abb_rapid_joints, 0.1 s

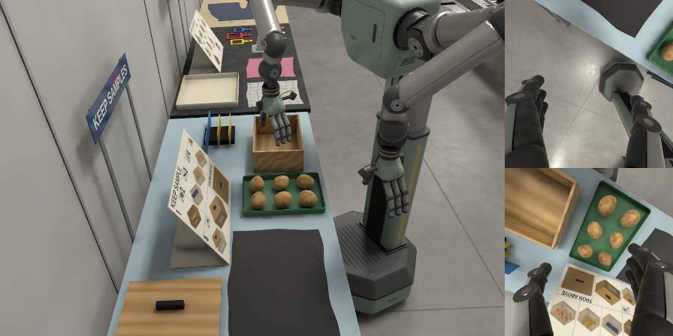R joints 106 7 -113 96 -67 13 82, 491 11 257, -1 1 -100, -11 99 1, 117, tips 0 -69 146, 23 66 147, 0 66 147, -23 66 147. L joints -21 120 -10 128 -48 4 -138, 348 440 230, 0 0 -100, 0 -100 0, 126, tips 0 76 145, 23 -74 147, 0 -74 147, -23 -74 147. Torso joints 889. Base. Camera 1027 1154 1052, -29 -74 -60, -91 40 -5
T_ROB_R: MoveAbsJ [105.5,7.4,-113.3,96.1,-66.8,13.5,82.1], vmax, fine, tool0;
T_ROB_R: g_MoveTo 117.4;
T_ROB_R: Set_thumb [0.0,-68.8,145.5];
T_ROB_R: Set_index [23.0,66.3,147.1];
T_ROB_R: Set_middle [0.0,66.3,147.1];
T_ROB_R: Set_ring [-23.0,66.3,147.1];
T_ROB_L: MoveAbsJ [-21.0,119.7,-10.0,127.7,-47.6,3.6,-137.8], vmax, fine, tool0;
T_ROB_L: g_MoveTo 126.1;
T_ROB_L: Set_thumb [0.0,75.7,144.9];
T_ROB_L: Set_index [23.0,-74.1,146.5];
T_ROB_L: Set_middle [0.0,-74.1,146.5];
T_ROB_L: Set_ring [-23.0,-74.1,146.5];
Set_torso [889.2];
Set_base [0.0,0.0,0.0];

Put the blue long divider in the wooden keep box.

T_ROB_R: MoveAbsJ [105.2,14.4,-115.6,99.2,-65.6,12.0,71.8], vmax, fine, tool0;
T_ROB_R: g_MoveTo 100.4;
T_ROB_R: Set_thumb [0.0,-59.8,145.5];
T_ROB_R: Set_index [23.0,56.3,147.1];
T_ROB_R: Set_middle [0.0,56.3,147.1];
T_ROB_R: Set_ring [-23.0,56.3,147.1];
T_ROB_L: MoveAbsJ [-20.6,119.6,-10.3,127.7,-47.5,3.7,-138.0], vmax, fine, tool0;
Set_torso [888.3];
Set_base [0.0,-0.1,0.0];
